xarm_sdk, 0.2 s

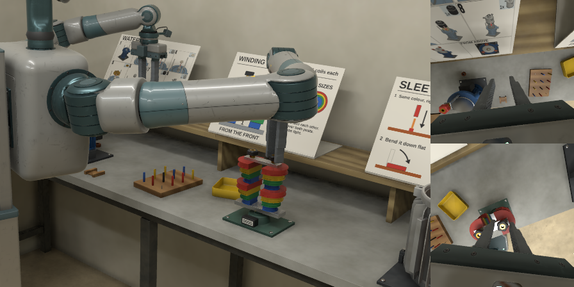R 595 -272 209, 0 0 -100, -27 -96 0, 42. L 591 393 263, 0 0 -100, 30 -96 0, 42. Base. Camera -483 -1404 707, 58 76 -29, 80 -60 5
right.set_servo_cartesian([594.9, -272.2, 209.1, -179.8, 0.0, -15.9])
right.set_gripper_position(277)
left.set_servo_cartesian([591.2, 393.3, 263.1, 180.0, 0.0, 17.2])
left.set_gripper_position(277)
base.move(0.0, 0.0, 0.0)

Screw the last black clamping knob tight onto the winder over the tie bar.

right.set_servo_cartesian([595.0, -272.8, 209.3, -179.8, 0.1, 1.1])
right.set_gripper_position(12)
left.set_servo_cartesian([591.3, 393.5, 262.8, 180.0, 0.0, 17.1])
base.move(0.1, 0.1, 0.0)
